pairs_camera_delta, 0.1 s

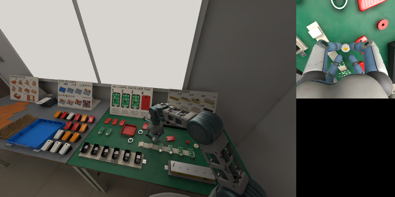R 50 291 755, 0 82 57, 99 -9 14, 38, tips 0 -29 157, 28 0 157, 0 28 157, -29 0 157. Base. Camera 711, 0 -82 -57

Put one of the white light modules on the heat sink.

position x=+1 y=+4 z=+3 grip=-7 thumb thumb_x=+0 thumb_y=+4 thumb_z=-2 index index_x=-6 index_y=+0 index_z=-2 middle middle_x=+0 middle_y=-6 middle_z=-2 ring ring_x=+7 ring_y=+0 ring_z=-3
